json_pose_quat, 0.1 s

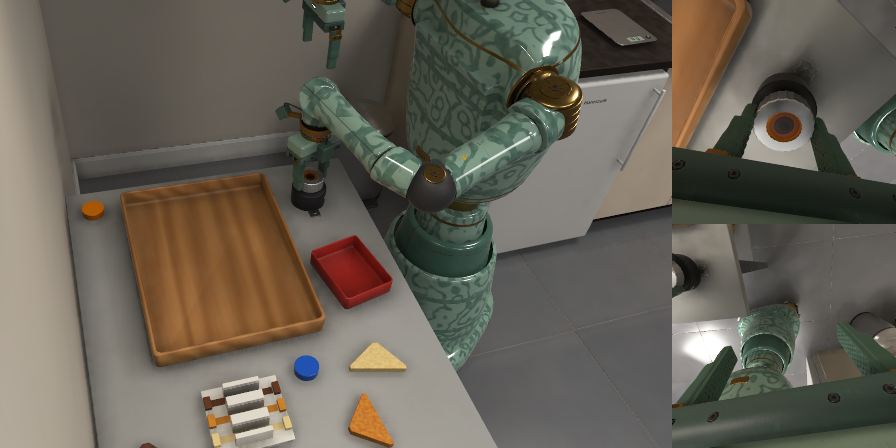R 366 -190 1099, 0 0 -100, 0 -100 0, 110. L 473 22 924, 0 0 -100, -97 -25 0, 58. Base. Camera 1042 997 1891, -40 -60 -70, -88 46 12
{"right": {"position": [0.366, -0.190, 1.099], "rotation": [0.000, -1.000, 0.000, 0.001], "gripper": 0.110}, "left": {"position": [0.473, 0.022, 0.924], "rotation": [0.001, 0.792, -0.610, 0.000], "gripper": 0.058}, "base": [0.000, 0.000, 0.000]}

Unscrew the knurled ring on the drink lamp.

{"right": {"position": [0.365, -0.190, 1.099]}, "left": {"position": [0.474, 0.022, 0.926], "rotation": [0.002, 0.914, -0.405, 0.004], "gripper": 0.049}}
